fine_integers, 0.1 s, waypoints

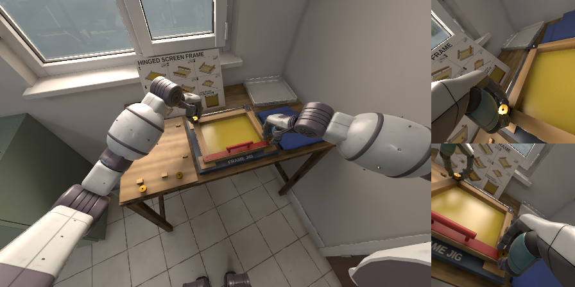R 585 -306 82, -1 0 -100, 100 7 -1, 16, tips 18 40 152, 34 74 154, 9 79 155. L 765 18 79, 1 1 -100, -85 52 0, 18, tips 21 -39 153, 34 -78 155, 9 -78 154. Base. Head -8 54. Camera 185 -10 640, 59 -8 -80, -13 -99 0
58465,-30589,8220,-21316,-22953,185,1583,1827,4033,15233,3412,7443,15382,944,7868,15488,76526,1773,7885,-15298,27312,45,1839,2091,-3904,15271,3391,-7807,15467,890,-7758,15387,0,0,0,-1344,9353

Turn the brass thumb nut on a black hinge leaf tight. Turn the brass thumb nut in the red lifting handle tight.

58471,-30596,8116,-23265,-21036,290,65,2678,5477,14838,3265,6997,15244,858,6619,14998,76537,1763,7880,-15292,27318,57,225,2096,-4335,15157,3308,-7313,15317,897,-7557,15333,-11,-66,0,-1334,9352
